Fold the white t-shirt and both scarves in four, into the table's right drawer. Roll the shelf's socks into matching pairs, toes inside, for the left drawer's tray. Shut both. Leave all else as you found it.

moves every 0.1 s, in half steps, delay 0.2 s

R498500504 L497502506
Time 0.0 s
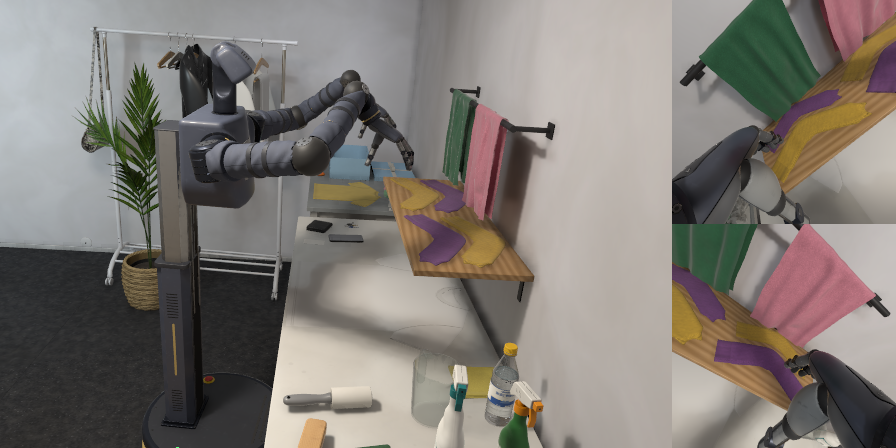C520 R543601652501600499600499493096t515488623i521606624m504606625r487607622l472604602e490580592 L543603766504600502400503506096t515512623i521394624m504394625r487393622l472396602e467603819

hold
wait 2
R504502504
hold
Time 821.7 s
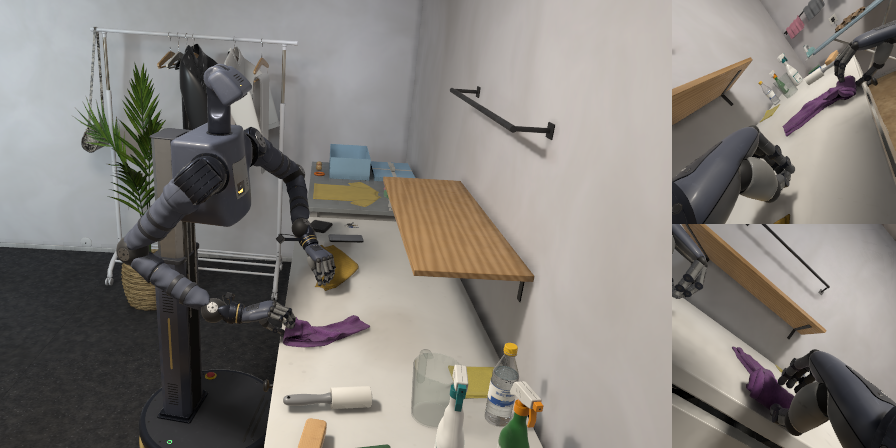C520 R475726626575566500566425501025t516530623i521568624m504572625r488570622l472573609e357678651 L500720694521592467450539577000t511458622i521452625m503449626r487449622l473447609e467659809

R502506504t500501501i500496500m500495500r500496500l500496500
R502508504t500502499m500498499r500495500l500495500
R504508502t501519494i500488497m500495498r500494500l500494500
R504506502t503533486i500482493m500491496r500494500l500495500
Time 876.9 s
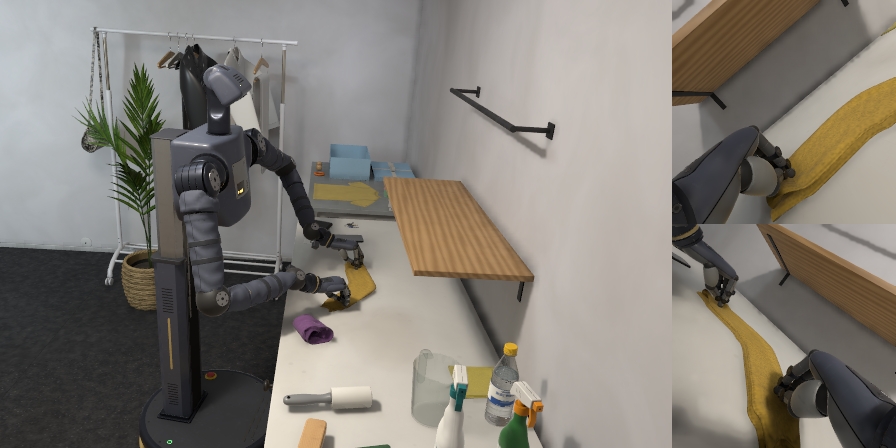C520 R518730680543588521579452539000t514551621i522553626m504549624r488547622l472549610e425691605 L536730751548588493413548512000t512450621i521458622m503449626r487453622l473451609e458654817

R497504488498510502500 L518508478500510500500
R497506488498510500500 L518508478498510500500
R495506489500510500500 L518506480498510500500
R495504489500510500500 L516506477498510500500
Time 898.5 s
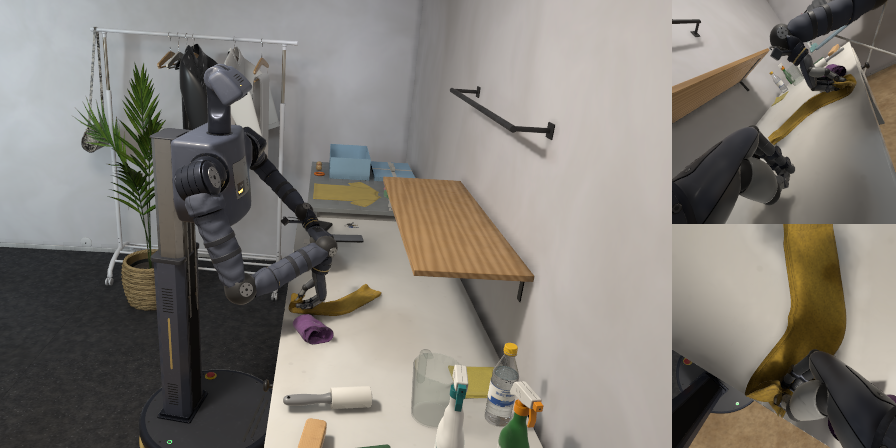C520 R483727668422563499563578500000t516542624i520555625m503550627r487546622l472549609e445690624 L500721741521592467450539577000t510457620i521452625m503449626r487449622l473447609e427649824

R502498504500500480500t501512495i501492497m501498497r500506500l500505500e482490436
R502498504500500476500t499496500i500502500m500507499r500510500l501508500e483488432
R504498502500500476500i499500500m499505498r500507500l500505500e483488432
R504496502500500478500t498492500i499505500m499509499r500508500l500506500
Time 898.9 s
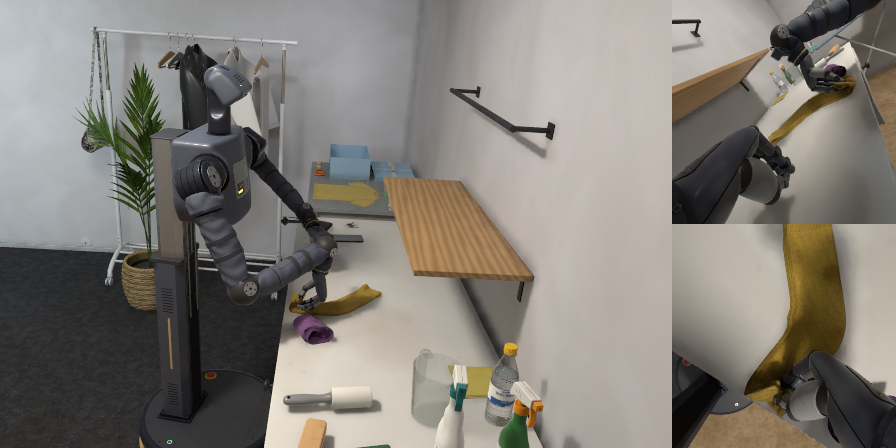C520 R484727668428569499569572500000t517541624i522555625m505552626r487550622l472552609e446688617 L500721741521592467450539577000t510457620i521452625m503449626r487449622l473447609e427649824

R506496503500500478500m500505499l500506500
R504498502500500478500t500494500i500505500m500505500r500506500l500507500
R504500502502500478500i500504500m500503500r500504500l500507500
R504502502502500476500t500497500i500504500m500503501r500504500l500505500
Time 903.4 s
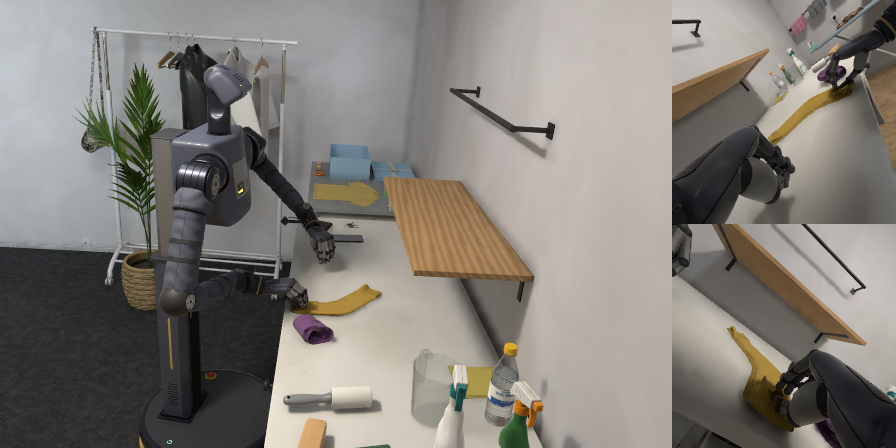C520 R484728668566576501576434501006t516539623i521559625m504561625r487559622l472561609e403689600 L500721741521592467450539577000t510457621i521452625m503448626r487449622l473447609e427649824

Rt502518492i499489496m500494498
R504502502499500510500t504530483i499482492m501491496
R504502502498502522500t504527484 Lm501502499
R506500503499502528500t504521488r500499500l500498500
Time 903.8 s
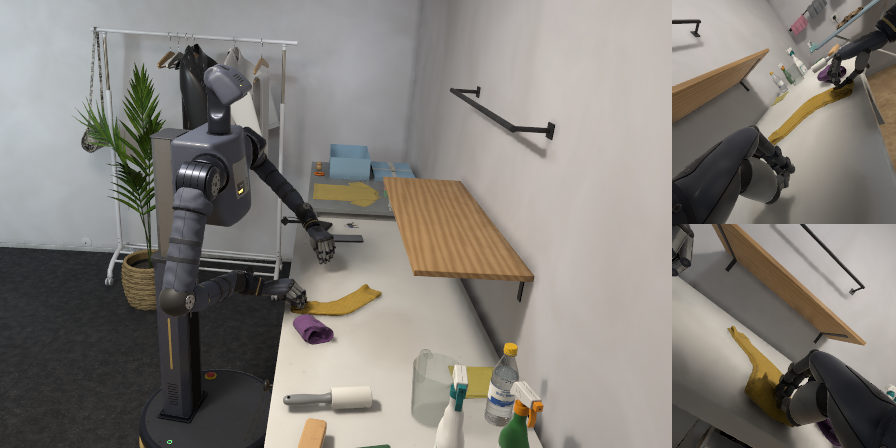C520 R483729668565576500576435501000t515547620i521555624m504556623r487554622l472557609e403689600 L500721741521592467450539577000t510457621i521452625m503448626r487449622l473447609e427649824

R506500505499500532500t503514493i497486495m500495499r500498500
R508502505499500534500t502507497i496490496m500497500e517484468
R508502505499500534500t502503499i497492497m500498500r500498500l501498500e523484468
R508502505501500534500t502500501i498493498r500498500
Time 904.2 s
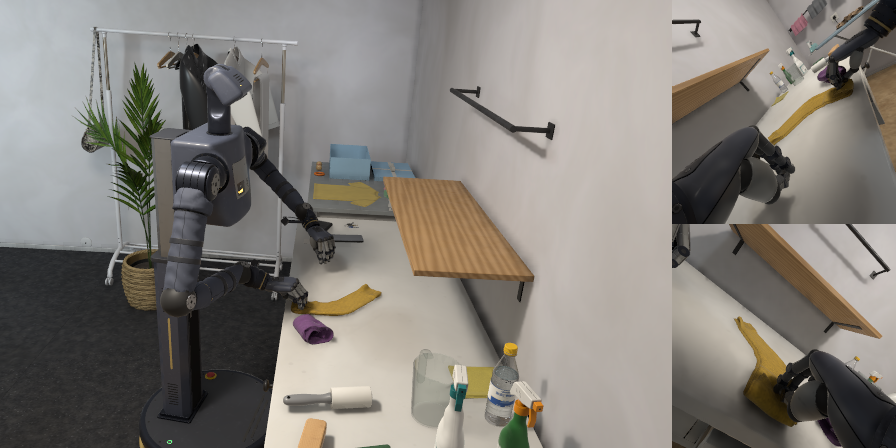C520 R483729668547588500588453501000t515553618i523554624m504554623r487553622l472555609e406689600 L500721741521592467450539577000t510457621i521452625m504448626r487449622l473447609e427649824

R508504505501500534500t502497502i499495499m500500501l500498500
R506504505499500534500t501495503i499496499m500501501
R506502505499500534500t502494502i499497499
R506504503499500534500t502494503r500499500l500499500
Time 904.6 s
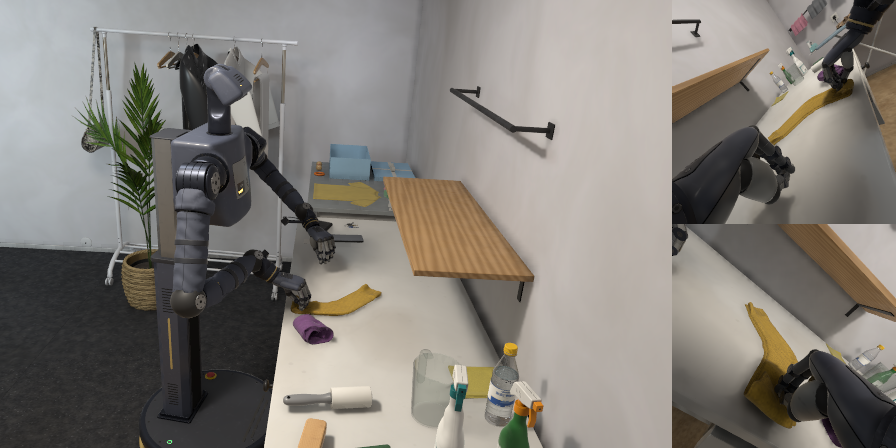C520 R484729669523597500597477501000t514549620i521555625m504553624r487551622l472553609e414690601 L500721741521592467450539577000t510457621i521452625m504448626r487449622l473447609e427649824

R506506503499500534500i500498499
R506506503499500534500t501494503i500499500m500502501r500501500l500501500e530484477
R506506503499502534500t501490503i500501500m500503501r500506500l500506500
R506508503499502534500t501490502i500503500m500504501r500508500l500507500
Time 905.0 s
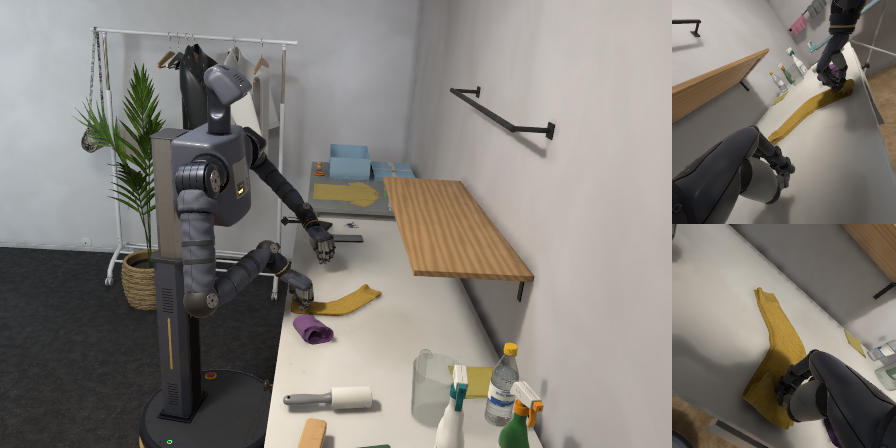C520 R484729669498600500600502501000t514547622i521555625m504554624r487550622l472552609e423690604 L500721741521592467450539577000t510457621i521452625m504448626r487449622l473447609e427649824

R504508502499500532500t501491501i500504500m500505501r500508500l500506500
R504508500499500530500t500491500i500507500m500507501r500506500l500506500
R502506502499500528500t500493500i500507500m500507501r500504500l500505500
R502506502499500528500t500496500i500508500m500508501r500504500l500505500
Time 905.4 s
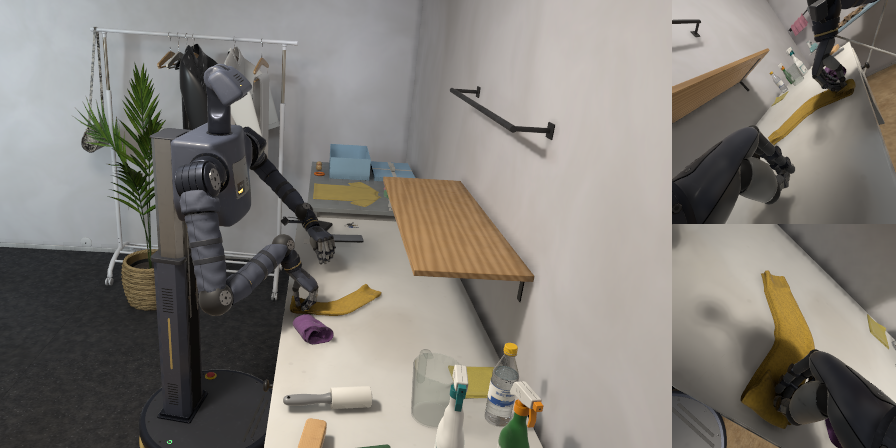C520 R484728669475597500597525501006t515536624i521557625m504557624r487558622l472559609e431690607 L500721741521592467450539577000t510457621i521452625m504448626r487449622l473447609e427649824

R502504502499500526500t500497501i500509501m499510502r500504500l500505500
R502504502499502526500t500498500i500508501
R502504502499502526500t500497500i500509501m499510501r500504500l500504500
R500506500500500522500i500508501m500509501
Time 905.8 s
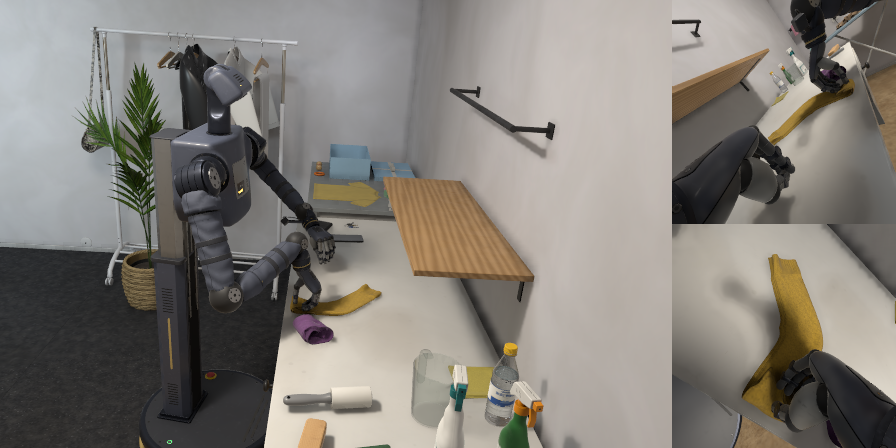C520 R484727669457590499590543501018t515530624i521564624m504563625r487563622l472565609e437690611 L500721741521592467450539577000t510457621i521452625m504448626r487449622l473447609e427649824

R500506500498500516500t500495500i500510501m500511501r500505500l500505500
R498506502
R496506502t500494500i500510501m500511501r500505500l501505500
R494506501500502498500t500496500i500509501
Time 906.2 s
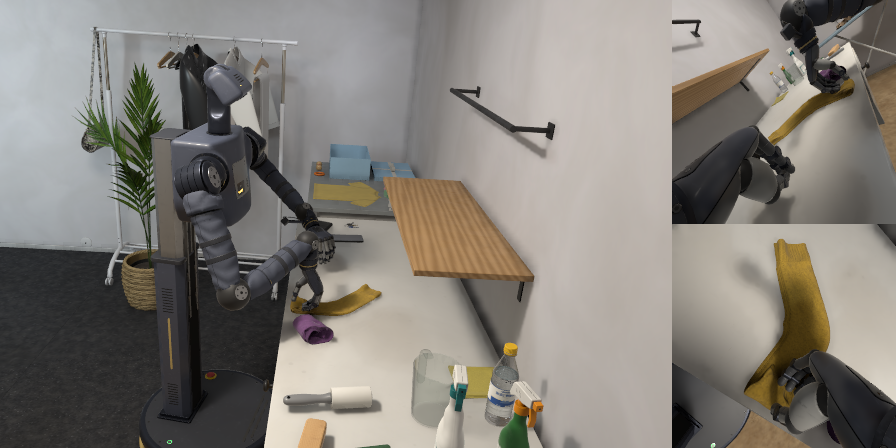C520 R483726669445583499583555501028t515527624i521570625m504570625r487568622l472570609e440689613 L500721741521592467450539577000t510457621i521452625m504448626r487449622l473447609e427649824

R494508501t500495500i500511501m500511501r500505500l500505500
R492508501498500498500
R492508501498500498500t500495500i500511500m500511501r500505500l500505500
R492510499500502496500m501509501
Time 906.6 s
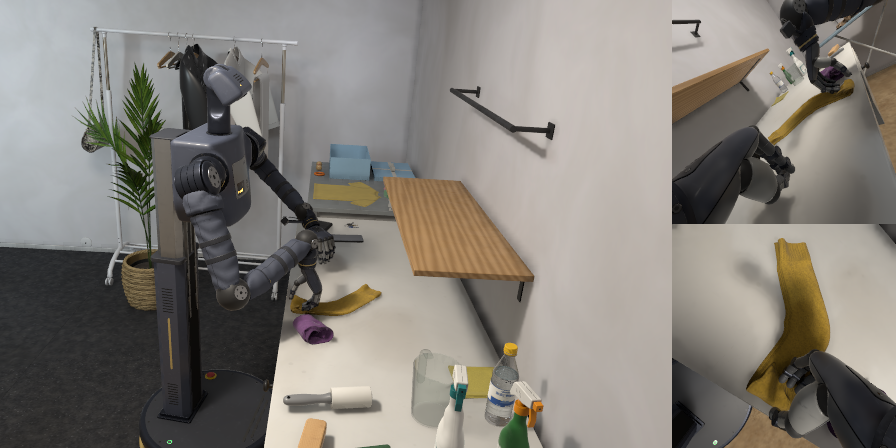C520 R482725669446584500584554501039t515521624i521575625m504576625r487573622l472575609e439689613 L500721741521592467450539577000t510457621i521452625m504448626r487449622l473447609e427649824

R490510499500502496500t500496500i500509500m501509501r500504500l500503500
R488510501498500496500m501507501l500502500
R488512501498500496500t500497500i500507500m500507501r500503500l500503500
R486512501499502494500m500505501l500502500
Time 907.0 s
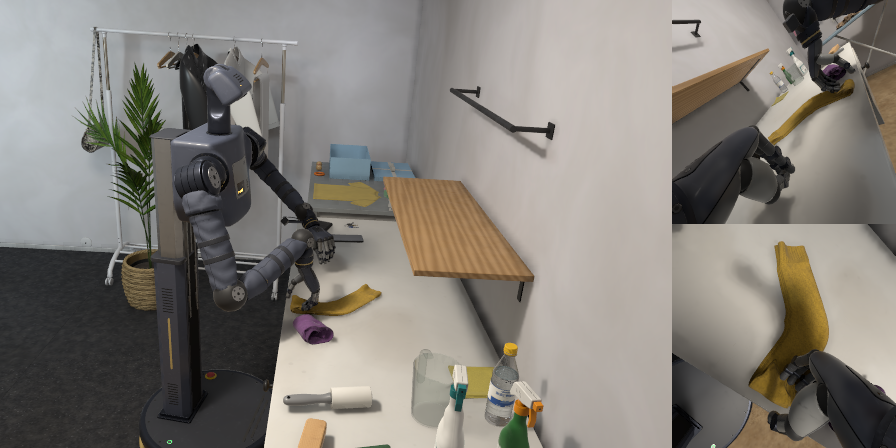C520 R480725669449586500586551501050t515517624i521581625m504582625r487578622l472579609e437690611 L500721741521592467450539577000t510457621i521452625m504448626r487449622l473447609e427649824

R482512500501502494500t500498500i500505500r500502500l500502500
R480514502500500496500
R478514502498500496500t501497500r500502500l500502500
R478512502498500496500l500502500
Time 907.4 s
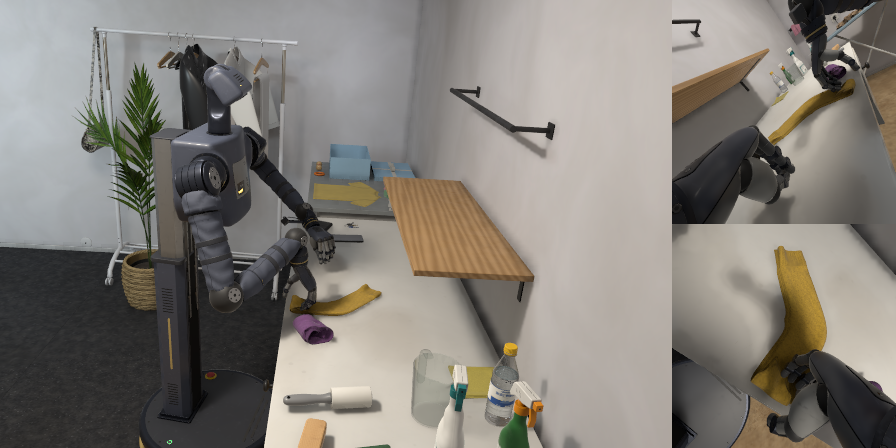C520 R478725669454589500589546501056t514514624i521585625m504585625r487580622l472582609e433690609 L500721741521592467450539577000t510457621i521452625m504448626r487449622l473447609e427649824

R476512500498500496500t500497500r500503500l500503500
R476512500500500496500e461488450
R476512502501502494500t500498500r500503500l500502500
R474512501499502494500
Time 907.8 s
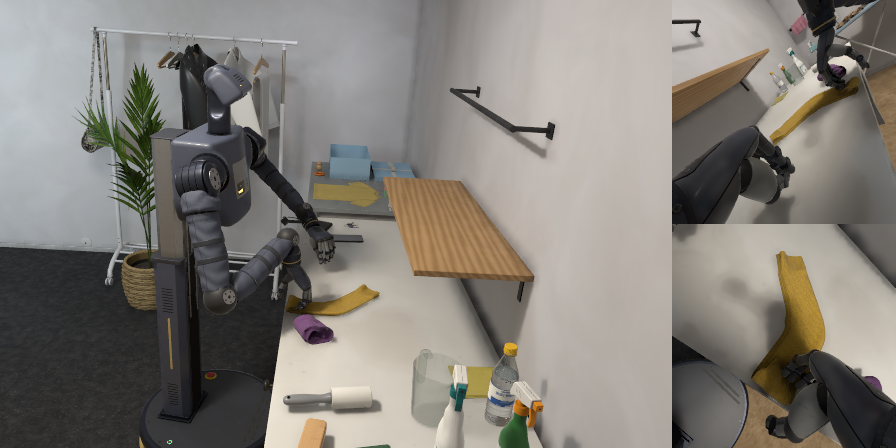C520 R474725669459591499591541501060t515511624i521586625m504586625r487583622l472585609e430690607 L500721741521592467450539577000t510457621i521452625m504448626r487449622l473447609e427649824

R474512501498500496500t500497500i500502500m500503500r501502500l500502500
R472512501498500496500t500498500
R474512501500500496500i500501500r500501500
R482512502500500498500i500499501m499501501
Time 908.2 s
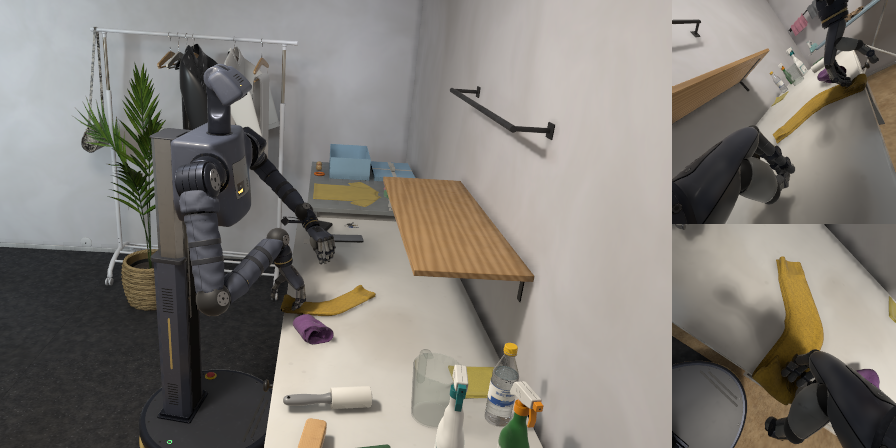C520 R469725669464593500593536501063t515509624i521588625m504587625r487585622l472587609e425691605 L500721741521592467450539577000t510457621i521452625m504448626r487449622l473447609e427649824

Rm499500501
Ri500498501m500499501
hold
Ri501498500
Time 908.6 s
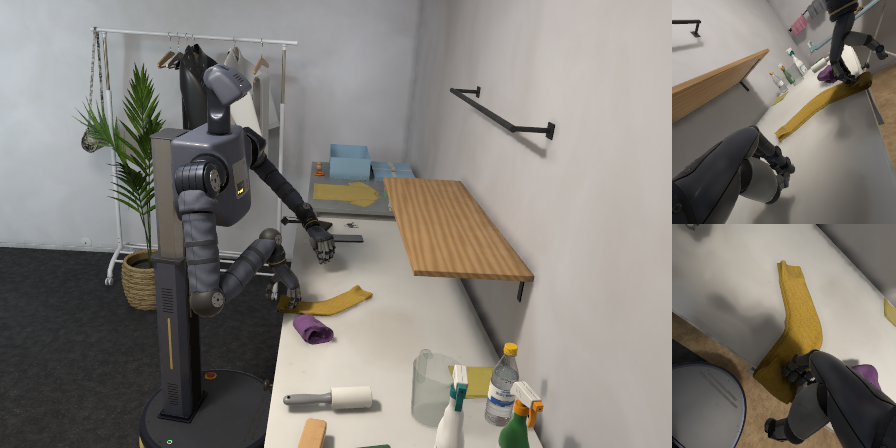C520 R466725669466594500594534501064t515509624i521587626m504587626r487586622l472588609e423691605 L500721741521592467450539577000t510457621i521452625m504448626r487449622l473447609e427649824

Rm500499500
Rm499500500
Ri500499500m500501500
R498512502500502500500m500501500
R494516501499502488500
R492520501498500476500
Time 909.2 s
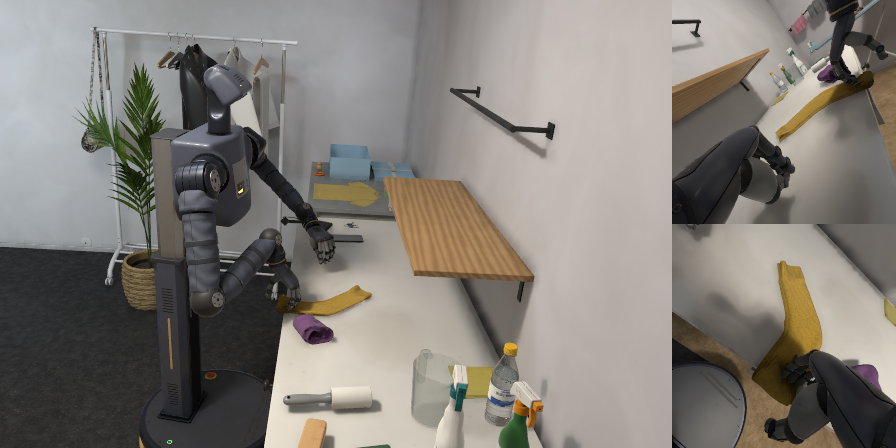C520 R466726669466594500594534501061t515509624i521585626m504585625r487586622l472588609e423691605 L500721741521592467450539577000t510457621i521452625m504448626r487449622l473447609e427649824

R490524503499500470500
R490524503501500468500
R490526501501500468500i500502500m500503501
R492526503499500468500m500504501
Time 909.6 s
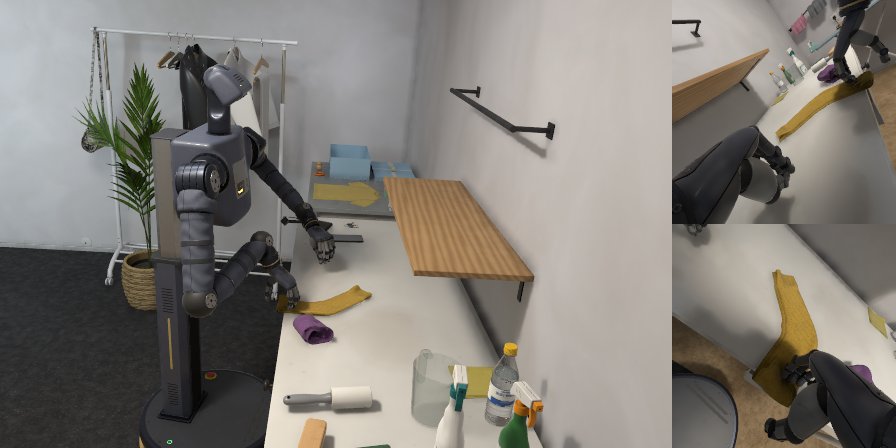C520 R466728669485599500599515500060t515509624i521583626m504583625r487586622l472588609e414690601 L500721741521592467450539577000t510457621i521452625m504448626r487449622l473447609e427649824

R492526503499500468500i500503499e451468447
R494526503499500468500m500505501
R494524501501500468500i500503500
R494522503501498468500t500501500i500501500m500503501r500499500l500499500
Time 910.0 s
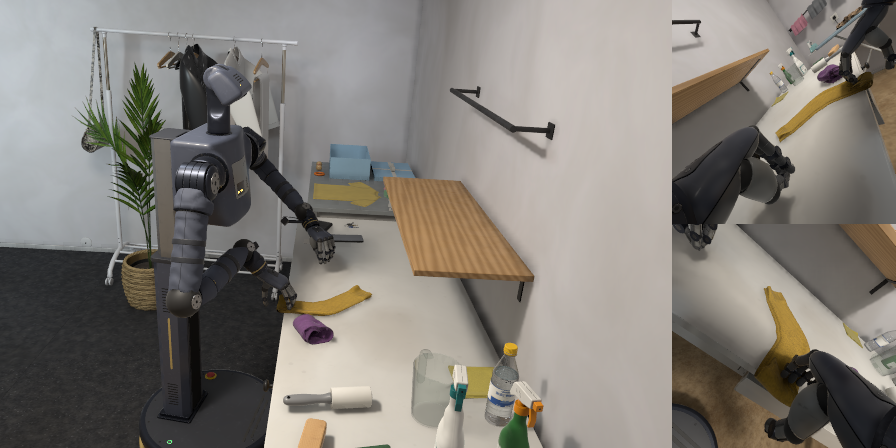C520 R465730669510599500599490500061t515508624i521584625m504584625r487586622l472588609e405688598 L500721741521592467450539577000t510457621i521452625m504448626r487449622l473447609e427649824

R494520503501498470500
R496518504501498470500t500504500i500495500m500497501r500496500l500497500
R500516504501500472500m500495500l500497500
R502514504501500474500t500505500i500493501r500495500l500496500
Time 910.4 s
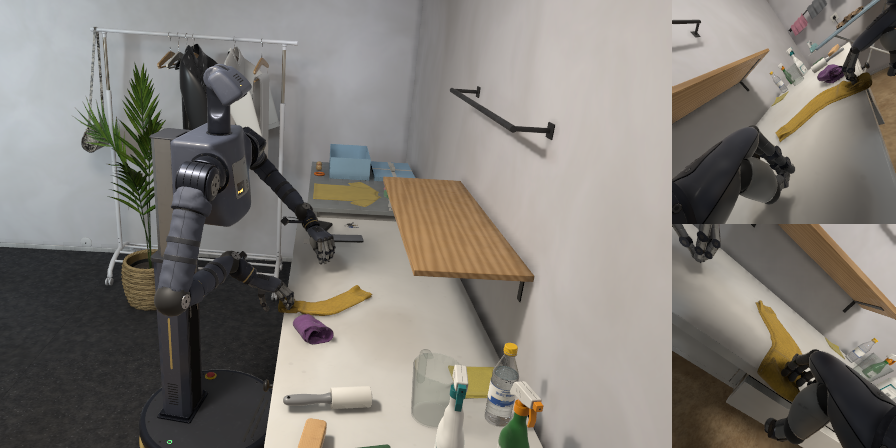C520 R465732669534594500594466500063t515509624i521587625m504587625r487585622l472587609e399687598 L500721741521592467450539577000t510457621i521452625m504448626r487449622l473447609e427649824

R504514504500498476500m500495500l500497500
R504514502500498476500t500504500i500494500m500495500r500495500l500496500e499484472
R506514503501498474500t500504500i500495500m500495500l500496500
R508512503501498474500t500504500i500495500m500495500r500495500l500496500
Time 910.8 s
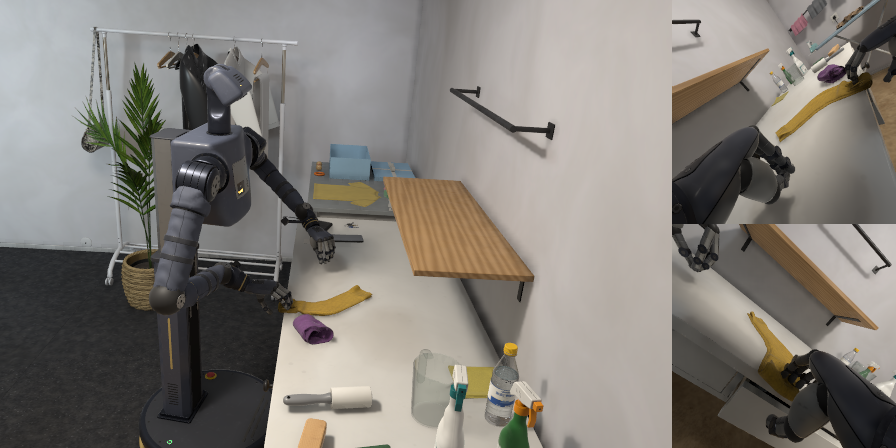C520 R467733669552586500586448500053t515514624i521581626m504582625r487580622l472582610e397687598 L500721741521592467450539577000t510457621i521452625m504448626r487449622l473447609e427649824

R506510505500498478500t500504500i500495500m500495500r500496500l500496500
R504510504500498482500t500504500i500495500m500495500r500495500l500496500
R504508504501498488500i500495500m500496500l500496500
R504506504501498494500t500504500i500495500m500496500r500495500l500496500
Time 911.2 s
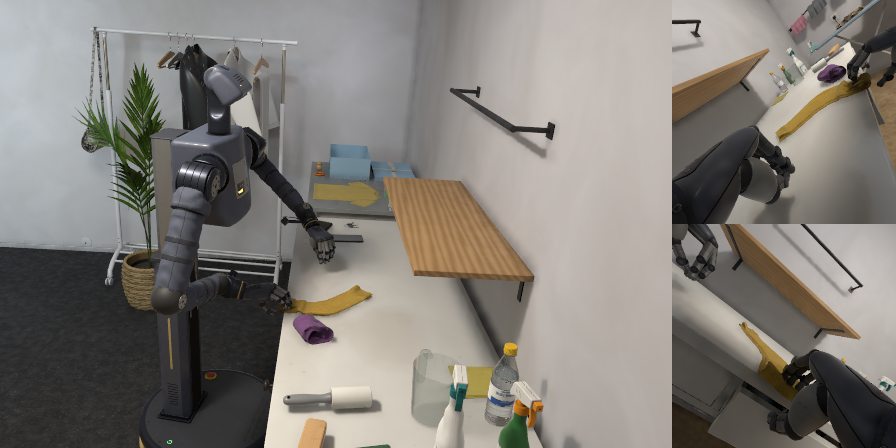C520 R468734669566575500575434500043t515518624i521577625m504577625r487575622l472577609e398688600 L500721741521592467450539577000t510457621i521452625m504448626r487449622l473447609e427649824

R504504504500500496500t500504500i500495500m500496500l500496500
R504502504i500495500m500496500r500495500l501495500
R504502504t500504500i500495500m500496500
R504502502500498502500t500504500i500495500m500496500r500496500l500496500
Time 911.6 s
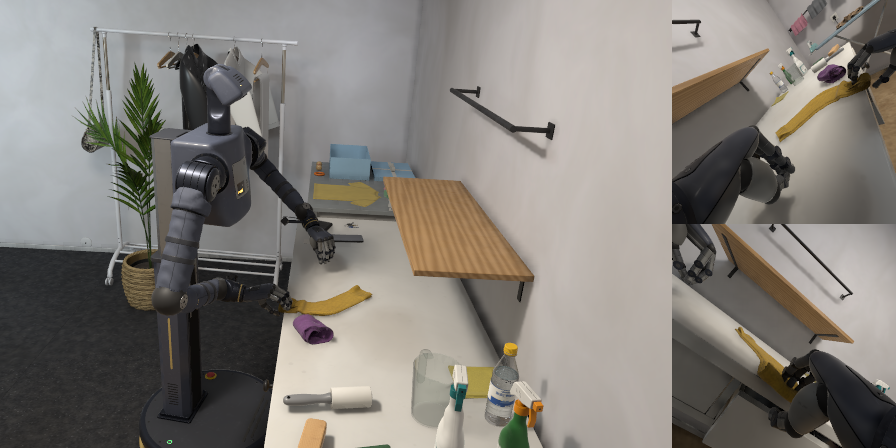C520 R469734669570571500571430500035t515523624i521572625m504573625r487570622l472572610e398689600 L500721741521592467450539577000t510457621i521452625m504448626r487449622l473447609e427649824

R504500502499498508500t500504500i500494500m500496501
R504498504498498516500t500504500i500494500m500496501r500497500l500497500
R504498504500498520500t500504500i500495500m500496500
R504496504500500520500t499504500i500494500m500495500r500497500l500497500
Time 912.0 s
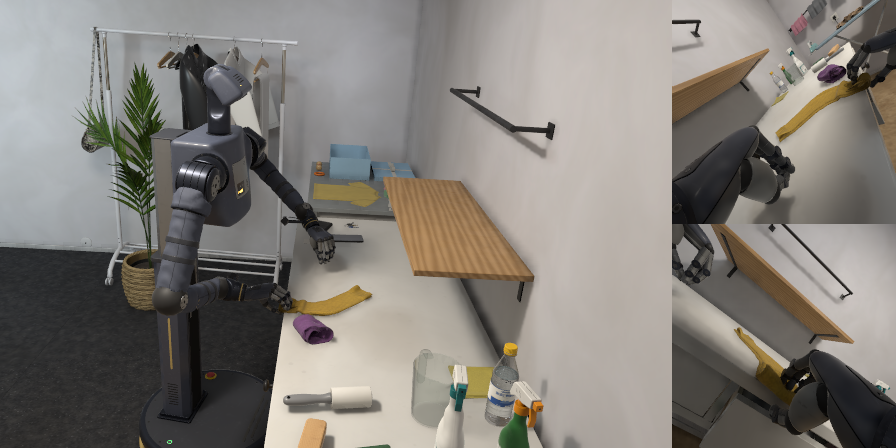C520 R470733669568574500574432500026t515527624i521568626m504569625r487566622l472568610e398688599 L500721741521592467450539577000t510457621i521452625m504448626r487449622l473447609e427649824

R502496504498500518500t499500500i500497500m500499500r500495500l500495500
R502496504498498516500t501515496i500489497m500495499r500495500l500495500
R500496502501498510500t503530487i499481493m501490496r500495500l500495500 Lt499501500
R500494500t505539480i499477490m501488495
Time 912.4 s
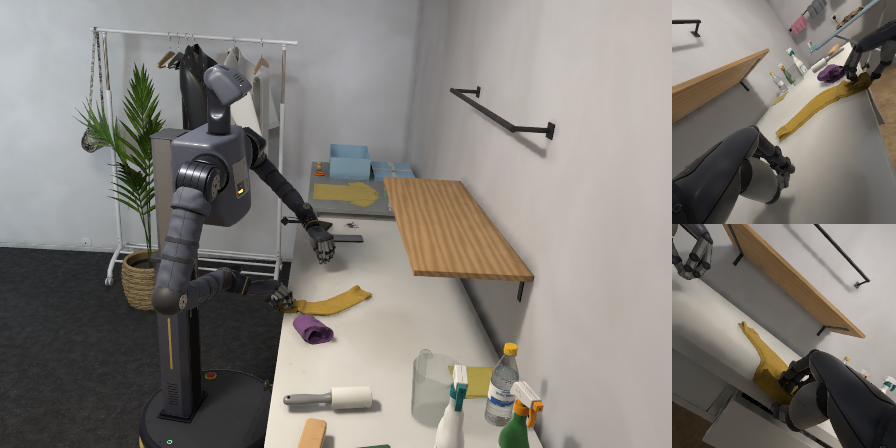C520 R471731669557582499582443500020t515530624i521564626m504565626r487562622l472563610e398688598 L500721741521592467450539577000t510457621i521452625m504448626r487449622l473447609e427649824

R500496500t504530483i499480491m501490496r500497500
R502496500l500499500
R502498502m500490496l500499500
R502498502498500498500t503529484i495479491m500489496r500498499l500498500
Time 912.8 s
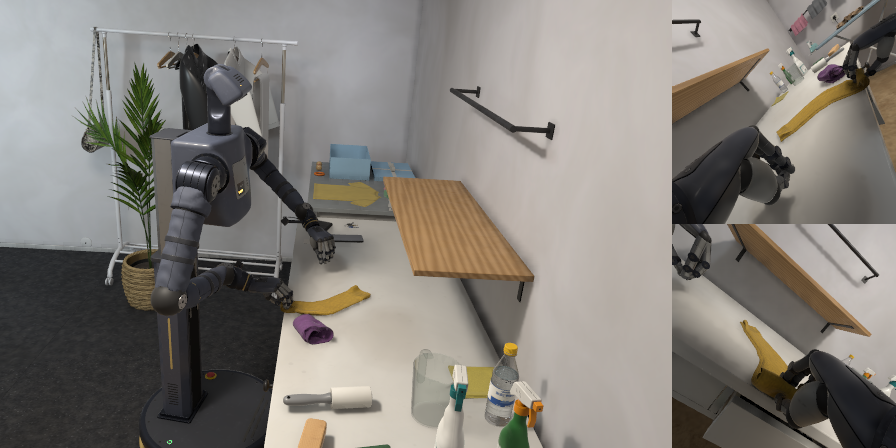C520 R471730669554584501584446500003t516542621i524559625m505561624r487558622l472559610e398687597 L500721741521592467450539577000t510458621i521452625m504449626r487449622l473447609e427649824

hold
R502502502500500496500t504529484i497478491m500489496r501498499
Ri504477491m500489496r501498500l500499500
Rt507530484 Lt499500500
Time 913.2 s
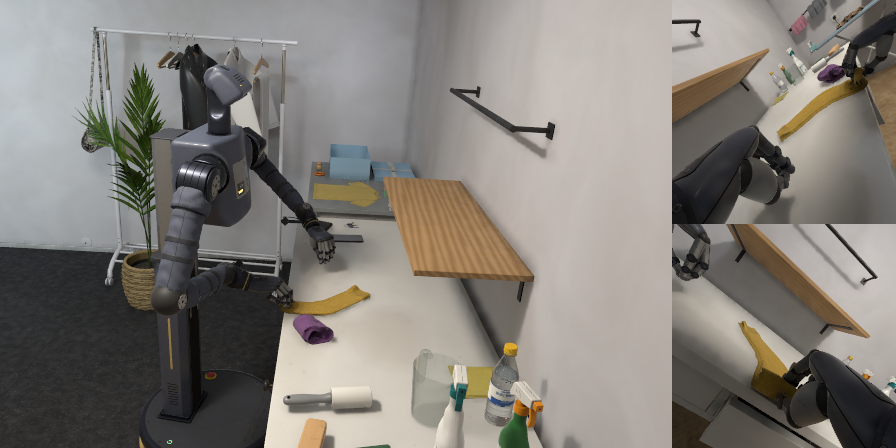C520 R471729668555583500583445501003t513543621i516560625m504561625r487556622l472557610e398687597 L500721741521592467450539577000t510458621i521452625m504449626r487449622l473447609e427649824

Rt507530483i504476490m501489495r500498500l500498500
Rt507531483m501488495r500498500
hold
hold
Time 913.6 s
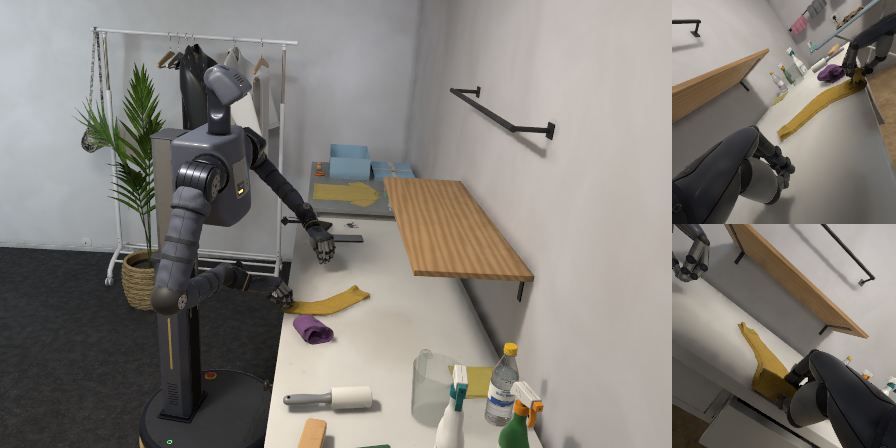C520 R471729668556583500583444501003t514542621i519560625m504560625r488555622l472556610e398687597 L500721741521592467450539577000t510458620i521452625m504449626r487449622l473447609e427649824

Rt505531482i499475489r500498499l501499500
hold
hold
Rt506532482m501488495
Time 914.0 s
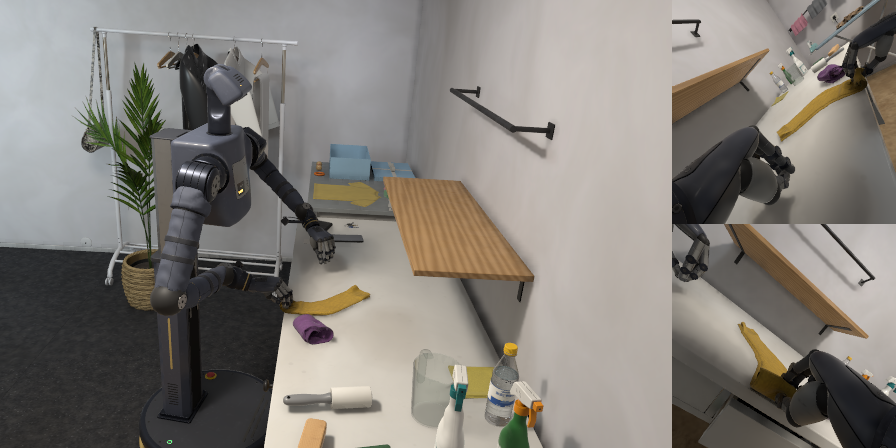C520 R471729668556583500583444500002t514542621i519560626m504560625r487554622l473555610e398687597 L500721741521592467450539577000t510458620i521452625m504449626r487449622l473447609e427649824

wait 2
R504494502499500514500i502474489m501487494r500498500
R506486503499502528500e509478465
R510482503499502534500l500499500
R510482505499500534500t506533481
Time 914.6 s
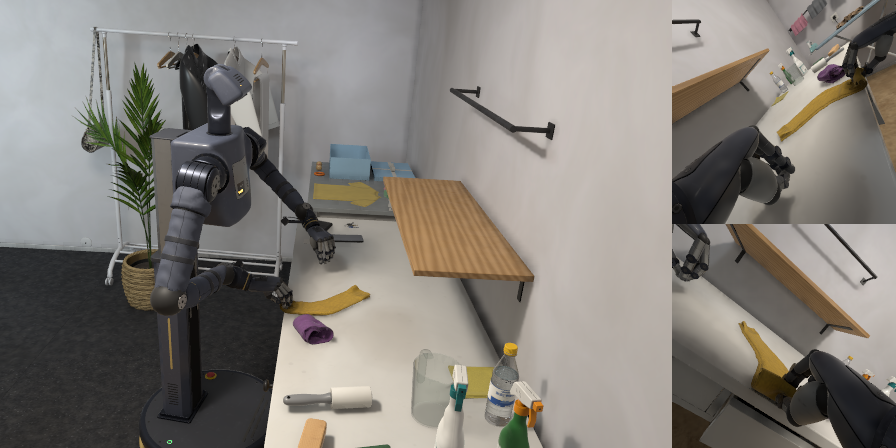C520 R471728668551586500586449501002t514542622i519560626m504559625r487553622l473554610e399687597 L500721741521592467450539577000t510458620i521452625m504449626r487449622l473447609e427649824

R510484503499500532500
R512486503499500532500
R514488503499500532500
R514490503499498532500
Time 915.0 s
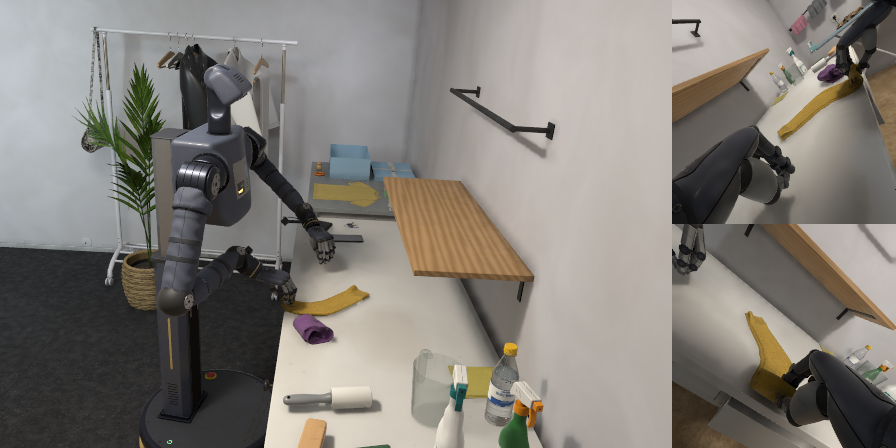C520 R472724668528596500596472500002t515542622i519559626m504559625r487553622l473553610e405688599 L500721741521592467450539577000t510458620i521452625m504449626r487449622l473447609e427649824

R516492504499498534500i500474489
R520492504499498534500e543486476 Lt499499500
R522492502499498532500e545486476
R524496502499498532500r500498500e540486480
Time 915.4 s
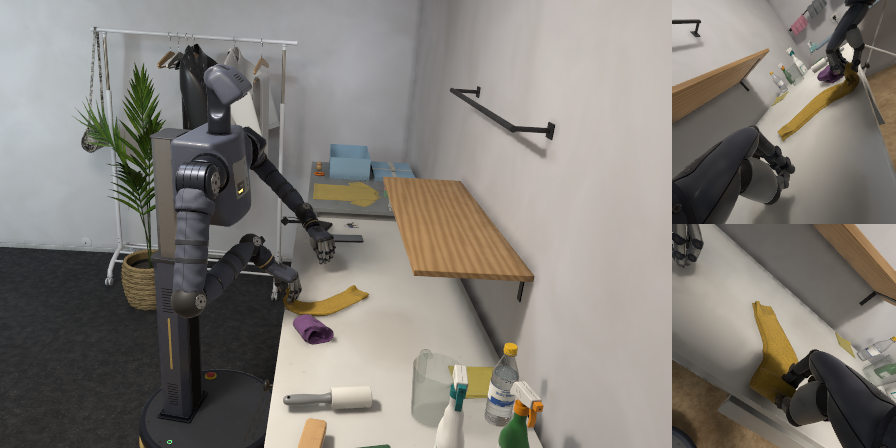C520 R474721669504600500600496502002t515541622i521559626m504559625r487553622l473553610e416690602 L500721741521592467450539577000t510458620i521452625m504449626r487449622l473447609e427649824

R524500504499498534500t505535480m501487494l500499500 Lt499500500
R524500504499498534500
R524504504499498532500
R524508504497498532500
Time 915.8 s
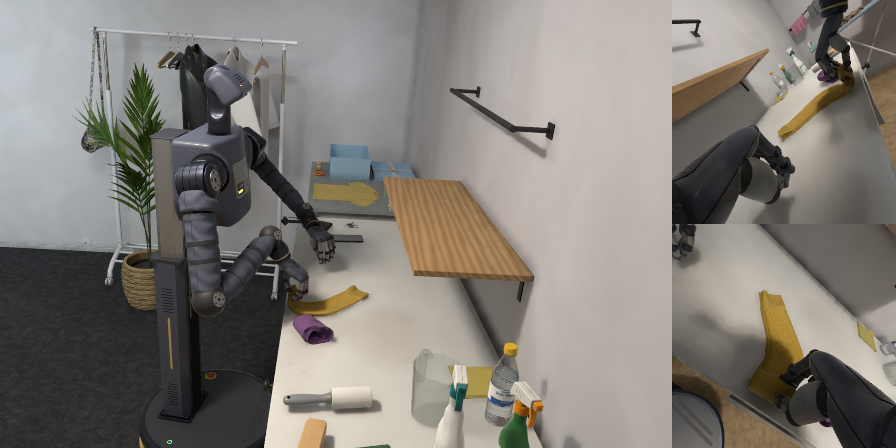C520 R478720669479598499598521503002t516541623i522558626m504558625r487552622l473553610e428690606 L500721741521592468450539577000t510457621i521452625m504448626r487449622l473447609e427649824

R524510502497498532500
R524510502499496532500i497475488
R522512504499496532500
R522514504497498532500
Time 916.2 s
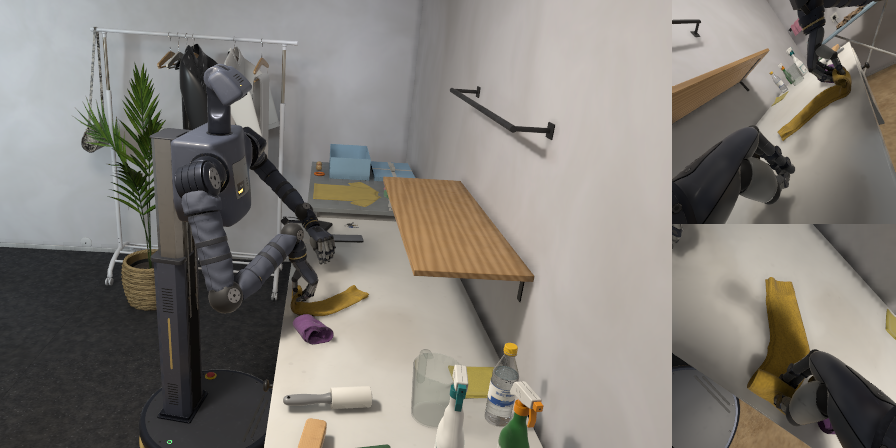C520 R482721669457590497590543505002t516541623i522558626m504558625r487551622l473552610e438690612 L500721741521592468450539577000t510457621i521452625m504448626r487449622l473447609e427649824

R520518504497498530500
R518520504497498530500e526482484
R516522504497496528500e533476475
R516522504497498526500e531474473
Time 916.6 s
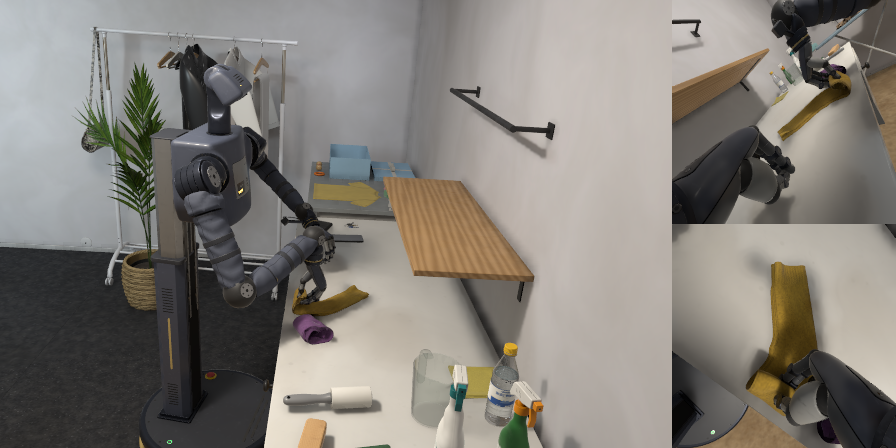C520 R485723669437578495578563506002t516541623i522558626m504558625r487551622l473552610e447687617 L500721741521592467450539577000t510457621i521452625m504448626r487449622l473447609e427649824

R512520503498498524500e527476474
R508512503498498520500e521478472
R506508503e507484465
R504504502500500498500m500488495e492490457
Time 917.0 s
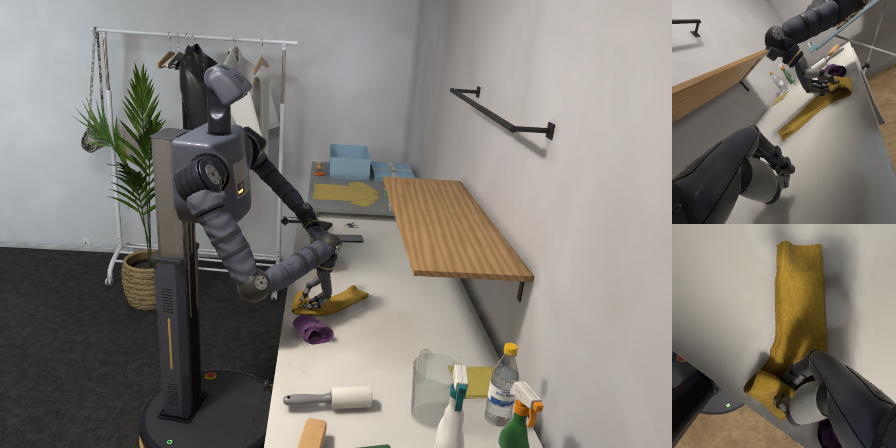C520 R488726669424564492564577506002t516540623i522558626m504558625r487551622l473552610e456682617 L500721741521592468450539577000t510457621i521452625m504448626r487449622l473447609e427649824

R500500502501500488500t503528487i497481492m500490497r500501499l500502500e479496450
R502498502504500482500t500510497i498492497m500496499r500505499l500505500
R502498504504500480500t499497501i499499499m500501500r500507500l500505500
R504498504502500478500t500494501i501501499m500502499r500508500l500505499
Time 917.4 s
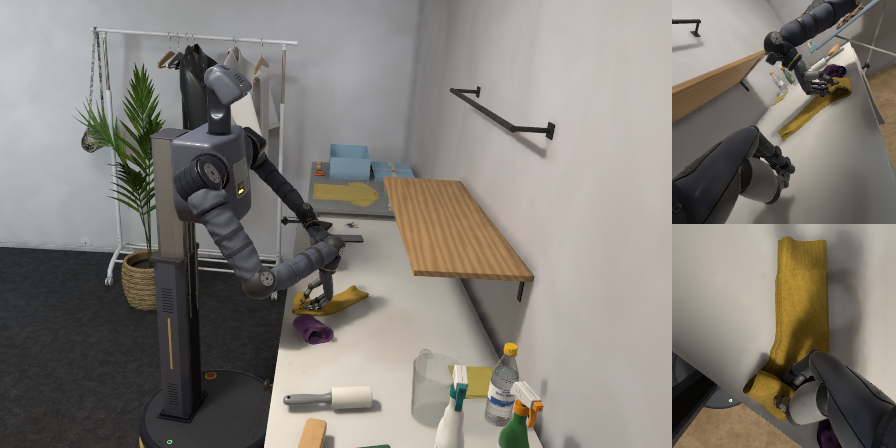C520 R488726669426567492567574507003t515540623i520558626m504557626r487552622l473553609e456681614 L500721741521592467450539577000t510457621i521452625m504448626r487449622l473447609e427649824

R506498505502500478500t500493501i501502499m500503499l500506500
R506500503502500480500t500494500i501503499m501503499r500504500l500506500
R506500503502500480500t500495500i500503500m500503500r500503500l500505500
R506500503502500478500t500496500i500504500m500503500r500504500l500505500
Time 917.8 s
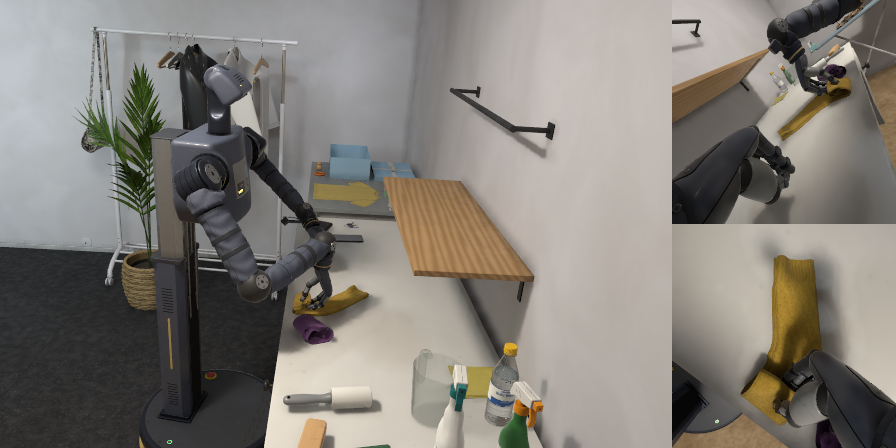C520 R489725669438578493578563508011t515534625i521560625m504560625r487560621l473560609e453682611 L500721741521592467450539577000t510457621i521452625m504448626r487449622l473447609e427649824

R504502502502500476500t500498500
R504502504504500476500t500497500i500504500m500504500r500504500l500505500
R504504502504500476500
R506504503503500474500t500496500i500504500m500504500r500504500l500504500
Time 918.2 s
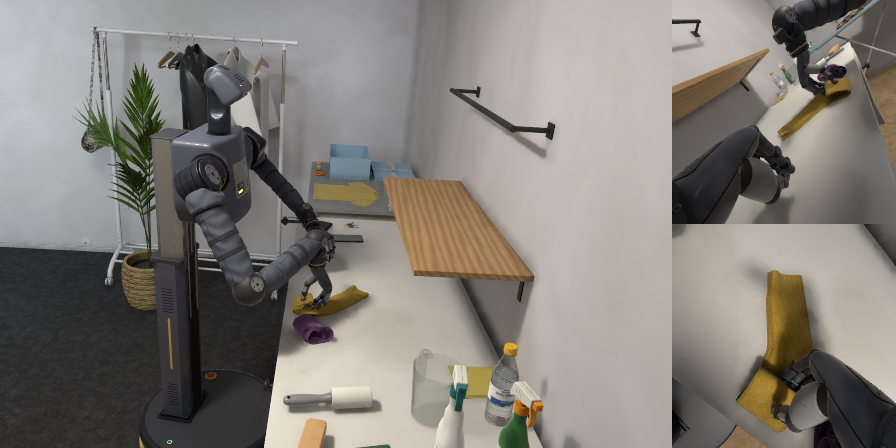C520 R491725669452587494587548509019t515529624i521564625m504563625r487564622l473566609e449682607 L500721741521592467450539577000t510457621i521452625m504448626r487449622l473447609e427649824

R504506502503500474500m500503500l500503500
R504506504503500474500t500496500i500504500m500504500r500504500l500504500
R504506502503500474500
R504506502503500474500t500497500i500503500m500503500r500504500l500503500
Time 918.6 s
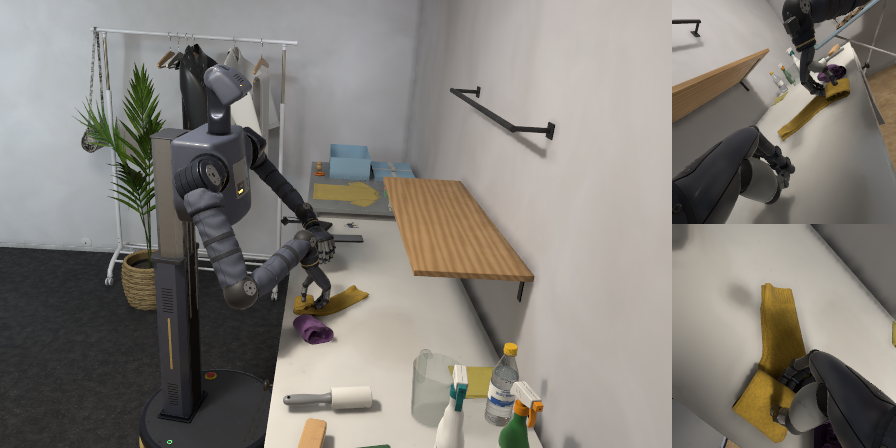C520 R492726669470595496595531510027t515526624i521568625m504568625r487568622l473570609e444684604 L500721741521592467450539577000t510457621i521452625m504448626r487449622l473447609e427649824

R500506502502500476500
R500504502504500476500t500497500i500503500m500503500r500503500l500503500
R500504504504500476500l500502500
R502506502503500474500t500497500i500503500m500503500r500502500l500503500
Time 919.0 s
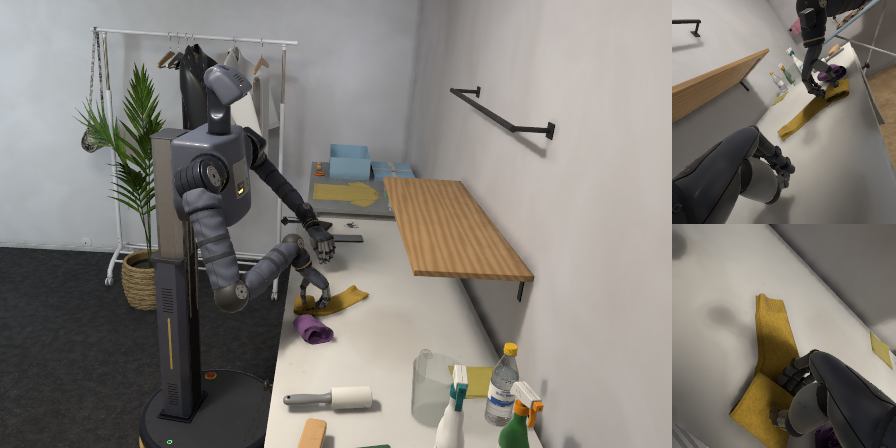C520 R493726669488599498599512510034t515523624i521571625m504571625r487572622l472574609e438685601 L500721741521592467450539577000t510457621i521452625m504448626r487449622l473447609e427649824

R502506502503500474500e454486453
R500506502502500476500t501498500i500502500m500502500r500502500l500502500
R498506502502500476500t501498500
R498506502503500474500t501498500i500501500m500501500l500501500
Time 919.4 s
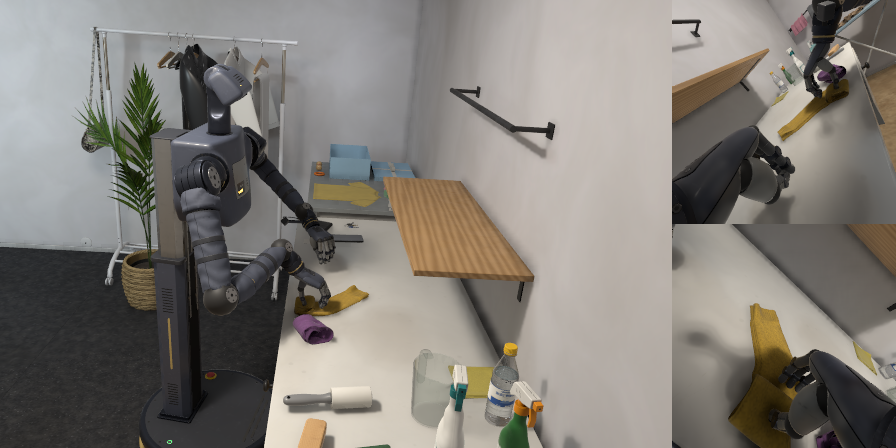C520 R494727669507600500599493511040t514519624i521574625m504574625r487575622l472577609e431685598 L500721741521592467450539577000t510457621i521452625m504448626r487449622l473447609e427649824

R498504502503500474500l500501500
R496506502503500472500t501498500i500501500m500501500r500501500l500501500
R494508501503502472500l500501500
R494508501503502474500
